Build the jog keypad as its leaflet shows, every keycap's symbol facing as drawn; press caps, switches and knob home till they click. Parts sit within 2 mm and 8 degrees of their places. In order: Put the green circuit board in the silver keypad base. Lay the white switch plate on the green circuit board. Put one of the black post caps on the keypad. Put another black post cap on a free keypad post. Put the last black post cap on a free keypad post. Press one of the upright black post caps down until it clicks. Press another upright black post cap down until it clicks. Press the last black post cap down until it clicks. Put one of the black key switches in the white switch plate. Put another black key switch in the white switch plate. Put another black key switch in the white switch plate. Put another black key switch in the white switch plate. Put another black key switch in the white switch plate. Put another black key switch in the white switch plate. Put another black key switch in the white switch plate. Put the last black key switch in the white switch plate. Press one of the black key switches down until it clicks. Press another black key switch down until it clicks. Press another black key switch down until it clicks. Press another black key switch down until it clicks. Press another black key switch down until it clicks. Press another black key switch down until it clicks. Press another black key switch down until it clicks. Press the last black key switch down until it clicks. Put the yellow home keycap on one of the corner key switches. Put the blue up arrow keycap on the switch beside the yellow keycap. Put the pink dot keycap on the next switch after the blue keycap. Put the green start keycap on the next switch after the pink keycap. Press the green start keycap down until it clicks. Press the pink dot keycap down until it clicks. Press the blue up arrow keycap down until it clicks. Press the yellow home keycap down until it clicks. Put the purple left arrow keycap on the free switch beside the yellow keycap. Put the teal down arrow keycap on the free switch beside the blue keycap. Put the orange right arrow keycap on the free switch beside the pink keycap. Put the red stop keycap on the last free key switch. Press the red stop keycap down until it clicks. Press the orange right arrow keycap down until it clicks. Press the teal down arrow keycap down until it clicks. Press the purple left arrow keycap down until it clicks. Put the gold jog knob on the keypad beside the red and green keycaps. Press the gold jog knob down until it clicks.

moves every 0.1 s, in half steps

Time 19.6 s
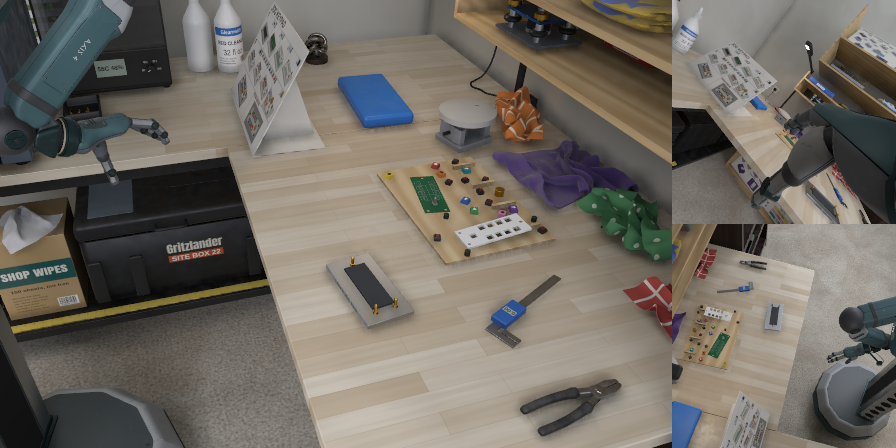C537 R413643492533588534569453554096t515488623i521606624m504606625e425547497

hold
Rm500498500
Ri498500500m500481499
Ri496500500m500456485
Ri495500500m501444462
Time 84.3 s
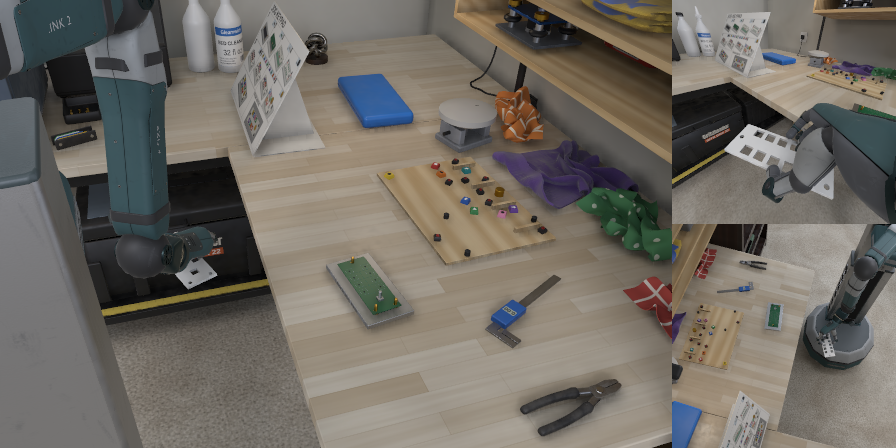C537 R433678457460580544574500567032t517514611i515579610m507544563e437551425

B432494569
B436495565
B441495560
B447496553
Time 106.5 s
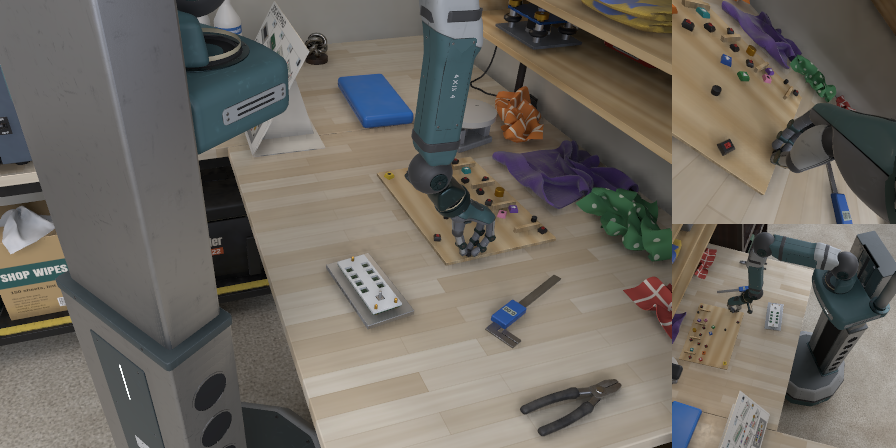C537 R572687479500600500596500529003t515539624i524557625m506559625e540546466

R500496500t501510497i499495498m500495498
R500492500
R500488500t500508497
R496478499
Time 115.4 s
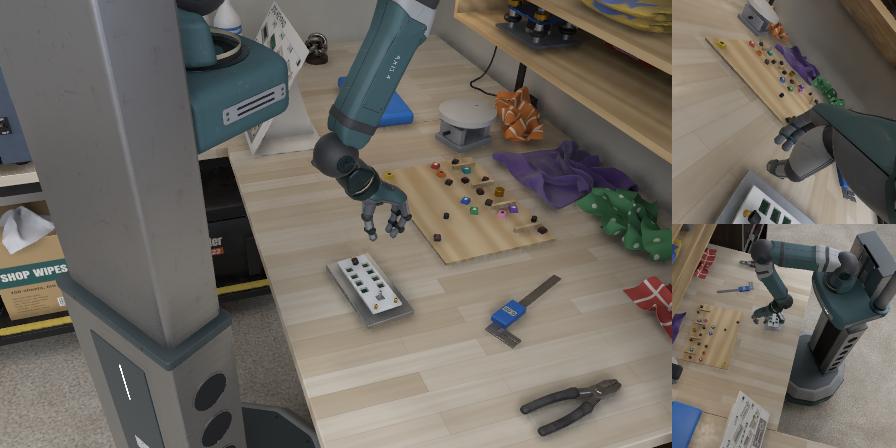C537 R532677481500600500590500544025t515527625i524567625m506566625e535541479

R595500576500494500500
R595500576500494500500
R594500574500494500500
R594504572
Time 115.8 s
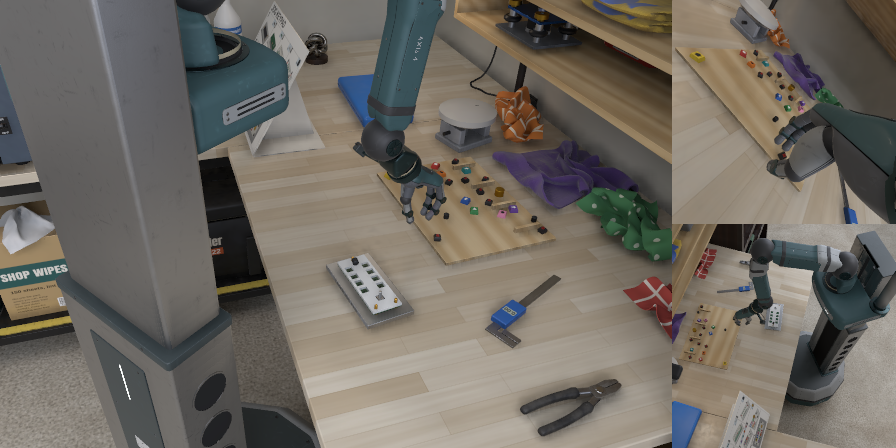C537 R551677497500600499587501549024t515527625i524567625m506566625e532536482

R586510565502496500500
R569518555
R546518538
R521510518
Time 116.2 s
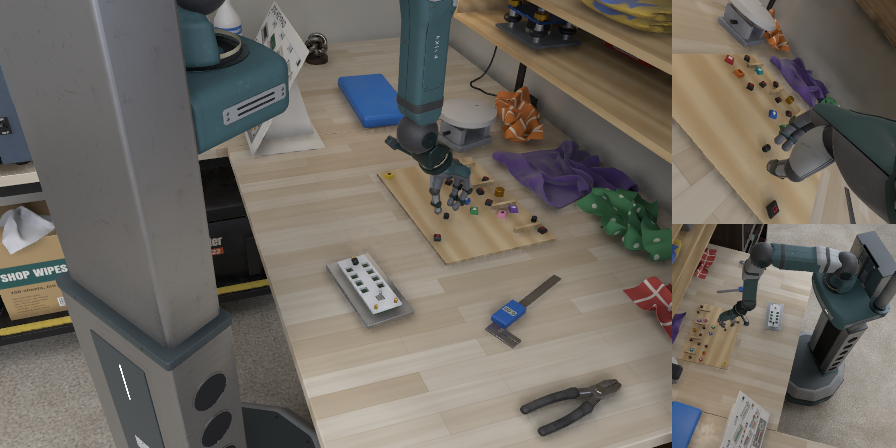C537 R566680508499600500587501550024t515527625i524567625m506566625e532540484

R505502503
hold
hold
R502514510500498498500t500499500i500501500m500502500
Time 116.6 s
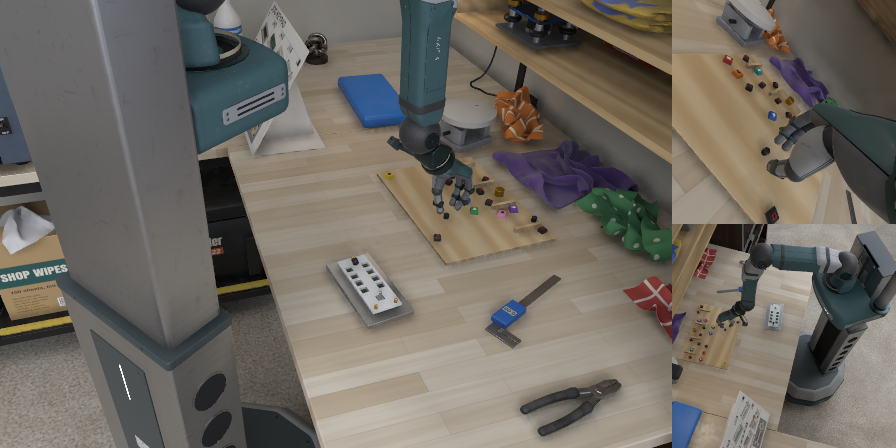C537 R567681508500600500587500550024t515527625i524567625m506566625e532541484

R503528520500496500500
R502534516500496500500
R499526506i500501500
R498516500
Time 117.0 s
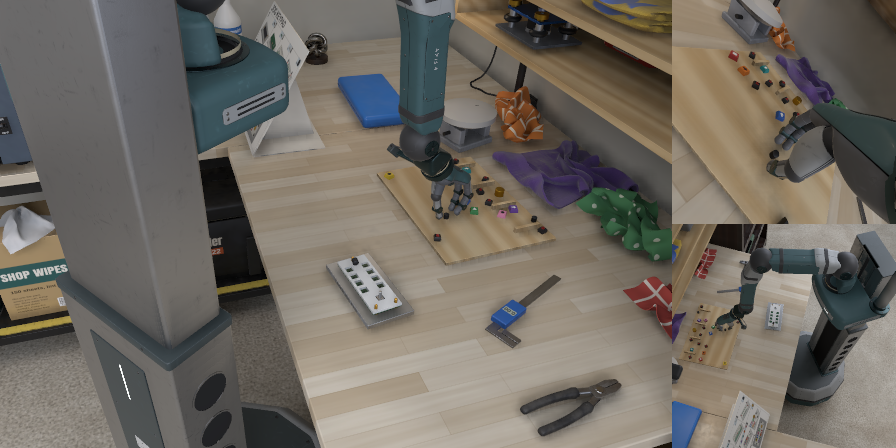C537 R567686511500600500586500552027t515526625i524568625m506568625e531547485

hold
hold
hold
Rt500506500i500495500m500496500
hold
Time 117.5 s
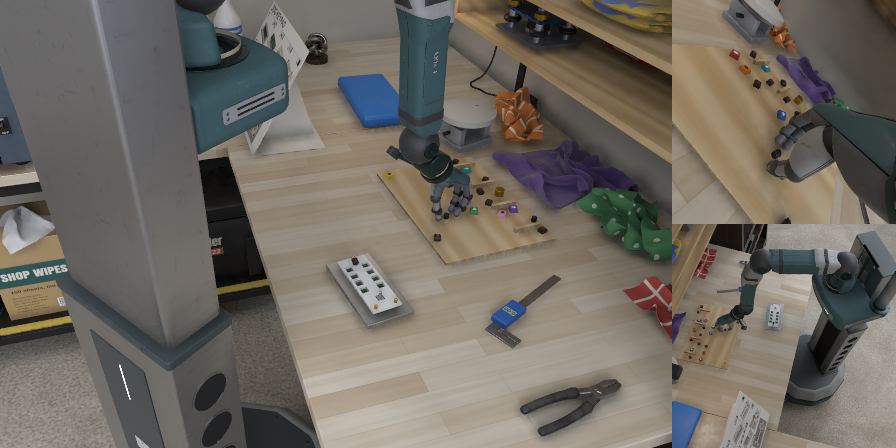C537 R567687511500600500586500552026t515527625i524567625m506568625e531548485

Ri500495500m500496500
Rt500505500i500495500m500495500
Rt500505500i500495500
Ri500495500m500495500
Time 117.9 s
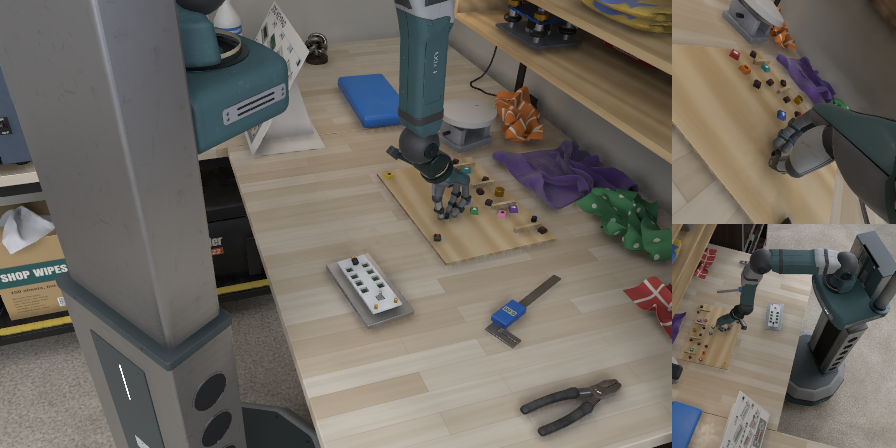C537 R567687511500600500586500552012t515534625i524561625m506562625e531548485

Rt500505500i500495500m500495500
Rt500505500i500495500m500495500
Rt500505500i500494500m500495500
Rt500502499i499498499m500499499
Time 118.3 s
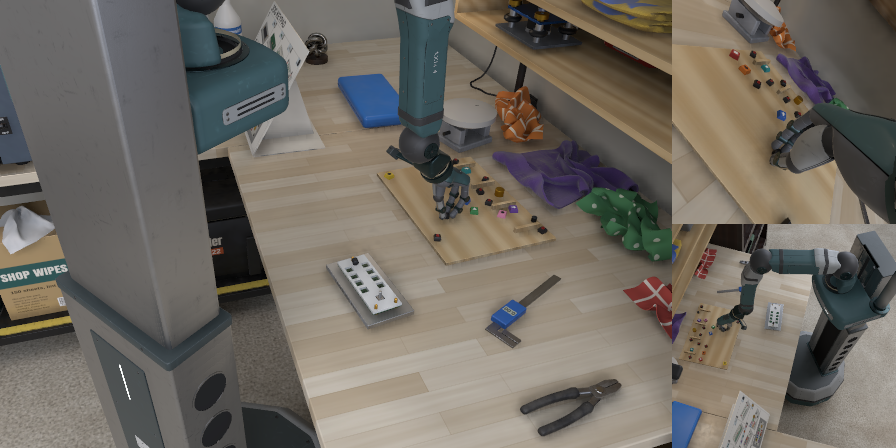C537 R567687511500600500586500552005t515537625i524556626m506557626e531547485

Rt501506497i499497498m500498498
Rt501511496i498496498m500497498
hold
R500496500t501509497
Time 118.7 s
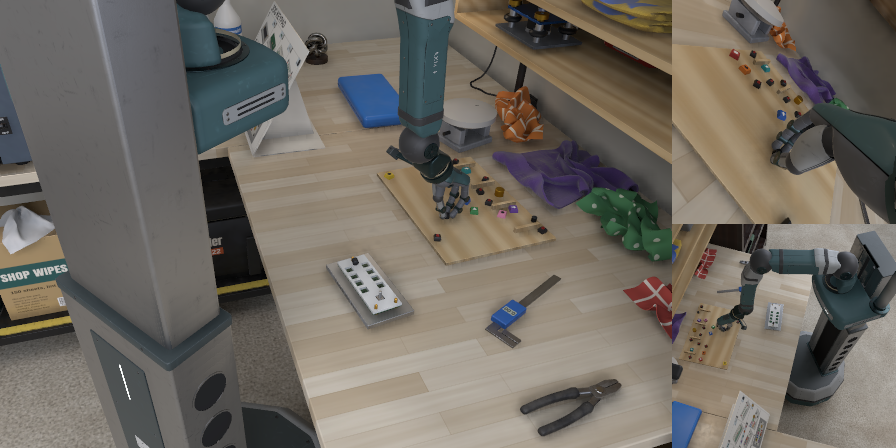C537 R567687511500600500586500552003t515539624i524556626m507558625e531548485

R500492500i499495498m499496498
R500488500
R499478496
R498464490500502500500
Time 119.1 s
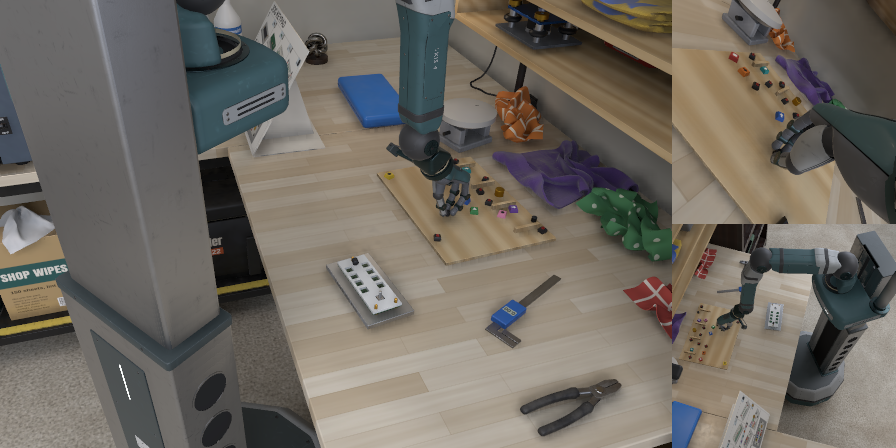C537 R567685511500600500586500552003t515539624i524556625m506557625e531545485

R486456468500504500500
R470458437500510500500
R457470410500514500500
R452486396500516500500
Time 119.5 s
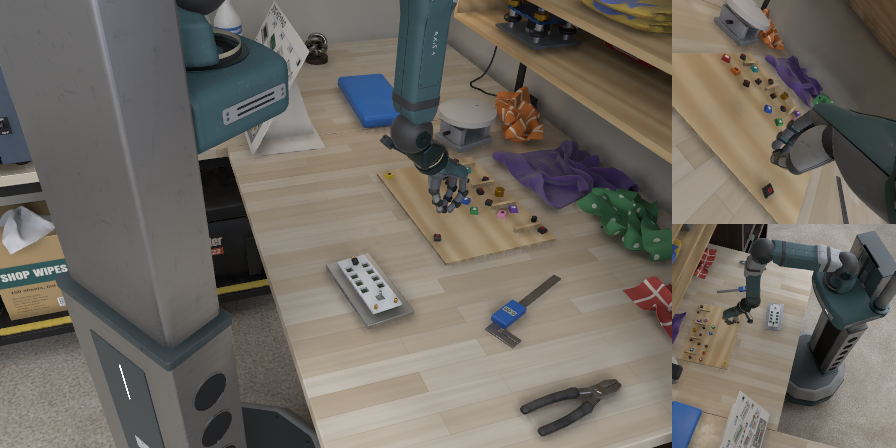C537 R561676500500600500589499547003t515539624i524556625m506557625e533536481

R450498391498520500500
R450502389499522502500
R450502389500524500500
R450500389500524500500
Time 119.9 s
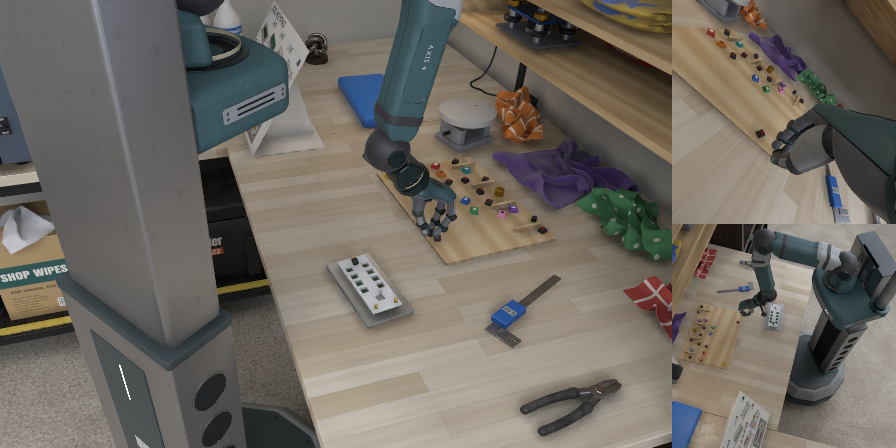C537 R551676478500600501594500533003t515539624i524556625m506557625e538536469

R450502389498526500500
R450502387498530500500
R450502389500532500500
R448504389500534500500
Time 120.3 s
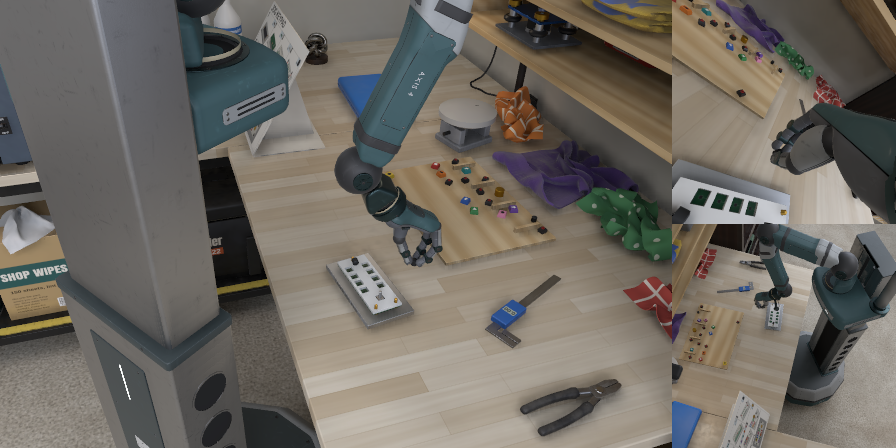C537 R540676456500600500599500513003t515539624i524556625m506557625e543540453

R457510408498530500500t500507498
R472518435498522500500
R487518462498514500500
R493514479
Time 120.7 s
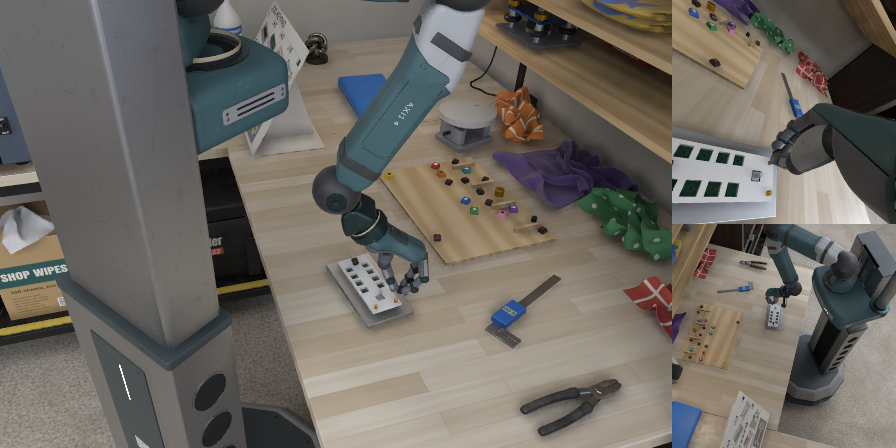C537 R534678443500600500600500497003t515538624i524556625m506557625e544547438

R495506489
hold
hold
hold
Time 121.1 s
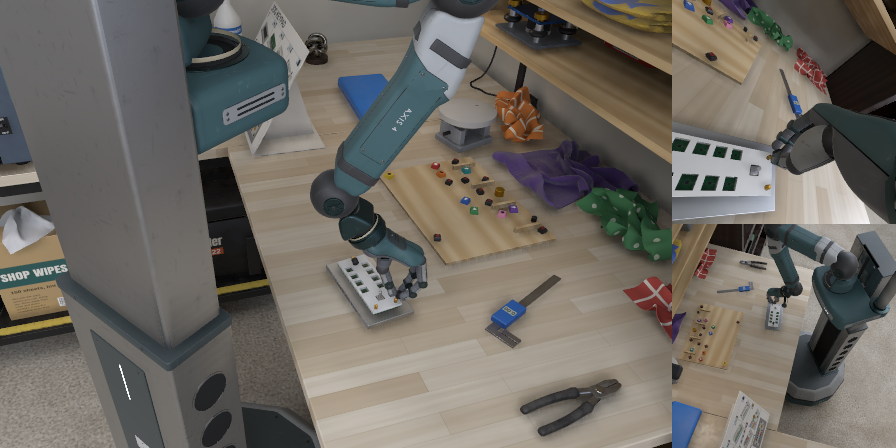C537 R533680441500600500600500495003t515538624i524556625m506557625e544548437

R496504501
R492508502
R494510501
R498510500
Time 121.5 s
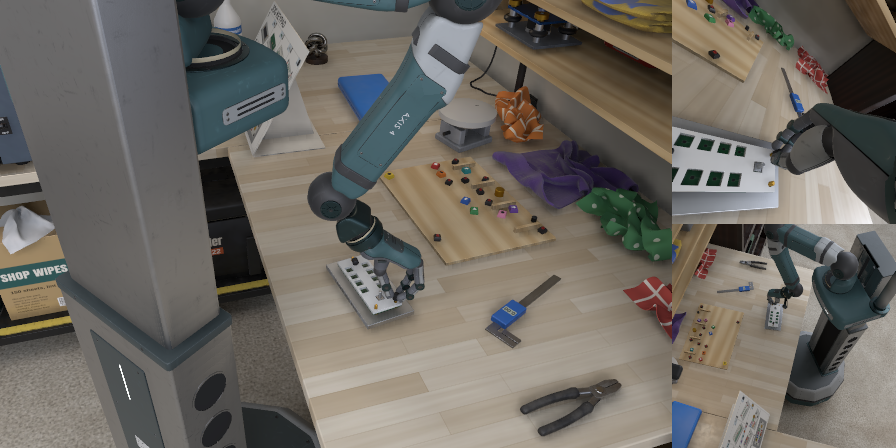C537 R532681441500600500600500495003t515538624i524556625m506557625e544549437

R500508500
R500508500
hold
R500504500t500507498i499496499
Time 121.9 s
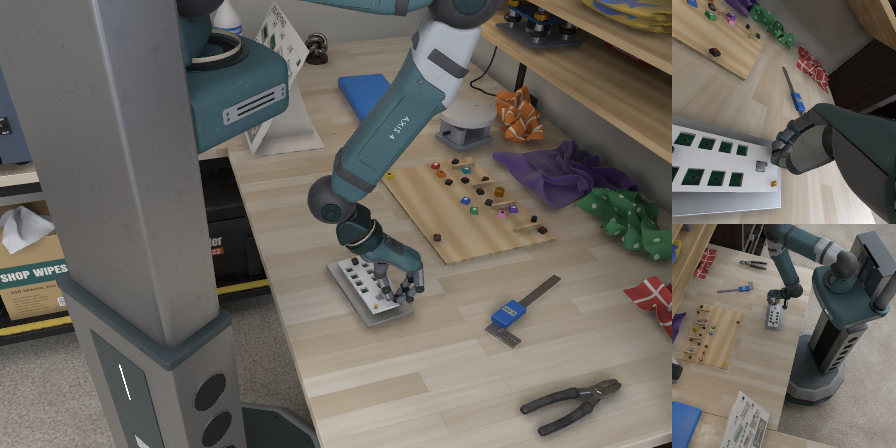C537 R532682441500600500600500495003t515538624i524556625m506557625e543551437

R500502500t500506498m501498499
Rm501497499
Rt500505498m500498499
hold
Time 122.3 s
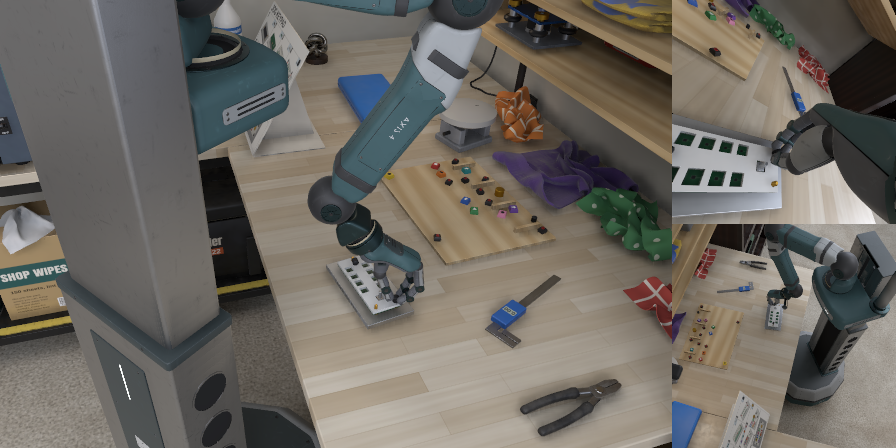C537 R532683441500600500600500496004t515538624i524556626m506558625e543551437

Rt500504499i499497499m500498499
Rt500501500i500499500m500499500
Rt500499500i500501500m501501500
Rt500497500i500503500m500504500
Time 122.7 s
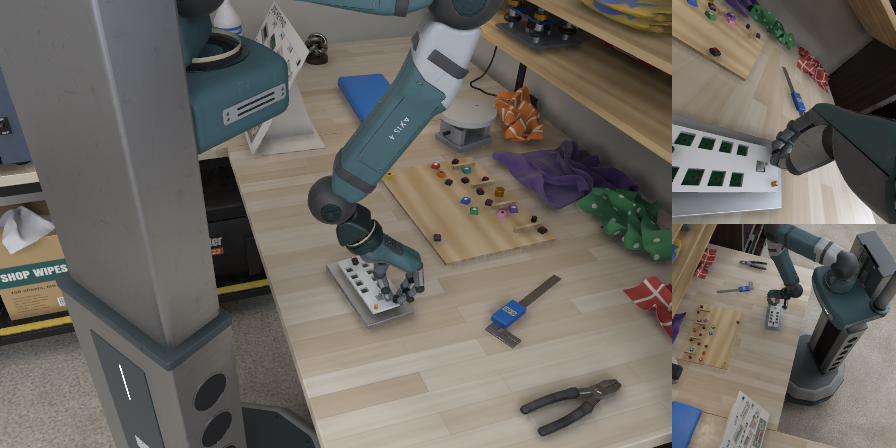C537 R532683441500600500600500496006t515537624i524557626m507558625e543551437

Rt500495500i500505500m500506500
Rt500490500i501512500m500511500
Rt500492500i500509499m500506500
Ri500505499
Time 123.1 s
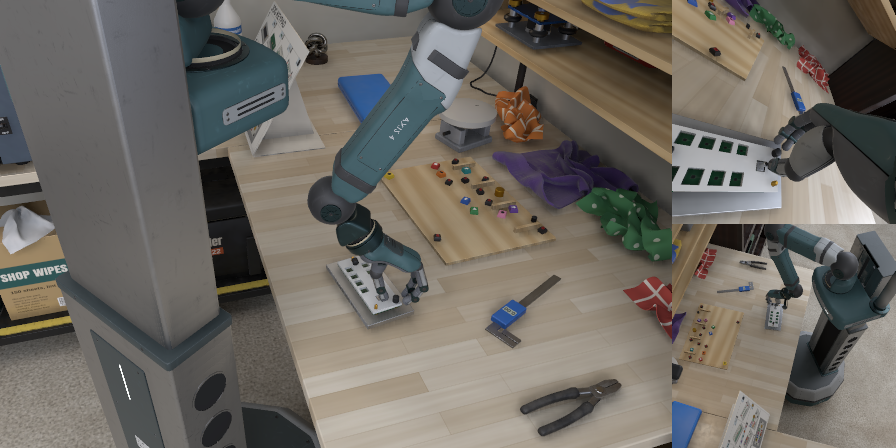C537 R532683441500600500600500495024t514528624i524567625m507567625e543551437

hold
Rt501499500
R500498500
R503484503
R513470509500498500500
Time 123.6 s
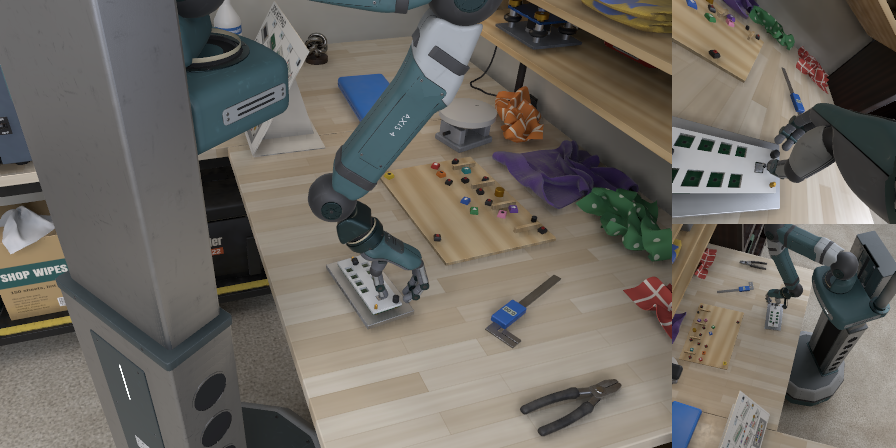C537 R532681441500600500600500496025t515527624i524567625m507567625e544550437

R541470531500488500500
R571478555500480500500
R595488576500476500500
R605494583500478500500
